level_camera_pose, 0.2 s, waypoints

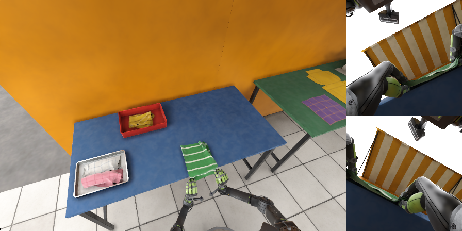R 282 1136 481, -44 -63 64, 21 -76 -61, 0, tips 16 37 125, 22 49 125, 2 47 126, -13 47 122, -28 49 109. L 120 1142 423, 0 -63 77, -19 76 62, 0, tips 14 -36 125, 22 -50 126, 6 -50 127, -13 -47 122, -28 -49 109. Base. Camera 1909, -1 74 67, 100 2 0
R570784370456437564521424439000t500500500i500500500m500500500r500500500l500500500 L530785356500437577481576562000t500500500i500500500m500500500r500500500l500500500 B500500500

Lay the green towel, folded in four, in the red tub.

R571782370454443568519419445000t504537481i496479490m503490495 L530784355498444583483582555000t506462480i497521490m499513493
